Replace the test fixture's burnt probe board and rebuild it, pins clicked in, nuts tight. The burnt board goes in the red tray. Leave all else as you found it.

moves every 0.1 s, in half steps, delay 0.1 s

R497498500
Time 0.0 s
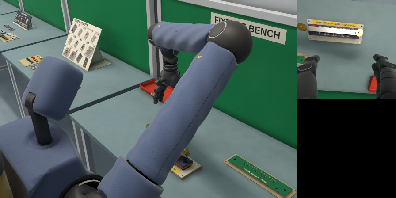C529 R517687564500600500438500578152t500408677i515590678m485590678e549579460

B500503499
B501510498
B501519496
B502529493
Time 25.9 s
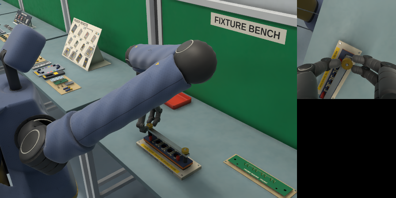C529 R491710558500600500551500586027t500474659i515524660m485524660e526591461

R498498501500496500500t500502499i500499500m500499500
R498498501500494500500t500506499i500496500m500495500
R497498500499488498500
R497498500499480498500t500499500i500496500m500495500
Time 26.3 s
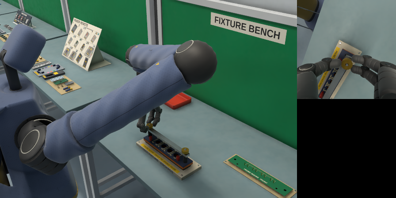C529 R491710558500600500546500589021t500477659i515521660m485521660e526591461

R498498501500464500500t500499500i500501500m500499500
R498498501500446500500t500502498i500499499m500498498e500498493
R497498500500428500500t500506497i500497498m500497497
R497498500500412500500t500507497i500495498m500496498e496494495
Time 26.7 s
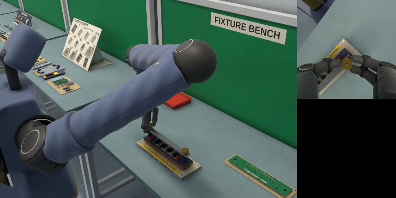C529 R491710558500600500510500600020t500477658i515519659m485520659e526590461

R498498501500406500500m500495498
R498496501500406500500t500506498i500496499m500494498e495494496
R498496501499404498500
R498496501499404498500e494494499
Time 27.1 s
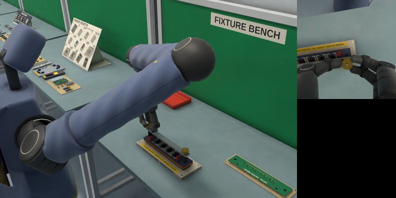C529 R492710558500600500443500582018t500478658i515518659m485519659e525588461

R498498501500406500500t500507497m500494498
R498498501500406500500e496494498
R498498501499406498500
R497498502499406498500e496492501
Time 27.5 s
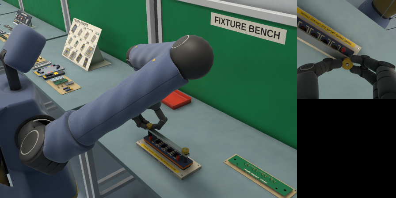C529 R492710558500600500406500533017t500479658i515518659m485519660e524587461

R497498502498404501500
R497498502498404501500e496494498
R498498501500406500500
R497498502500406500500e494492499
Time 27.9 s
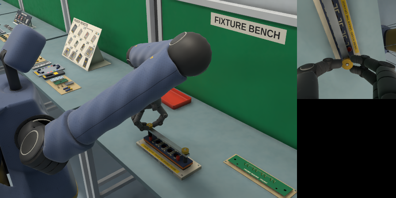C529 R492710559500600500407500464017t500479658i515518659m485519660e523585462

R497498502500406500500
R497498502500404500500
R497498502500404500500e494492499
R497498502500406500500
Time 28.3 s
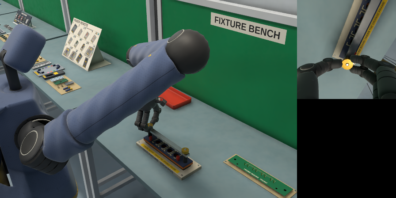C529 R492710559499600500461499408017t500479658i515518659m485519660e521583462

R496498501499406498500
R496498501500406500500e494492499
R496498501500404500500t500506498i500495498
R496498501500404500500e496492495
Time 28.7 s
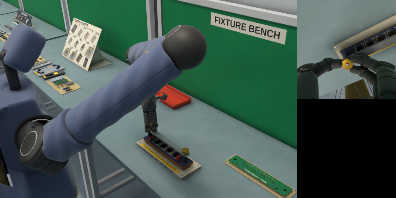C529 R492710559500600499521499402017t500479658i515518659m485519660e519581463

R497498500500406500500
R497498500500406500500e496494498
R496498501500406500500
R496498501500404500500e493494498
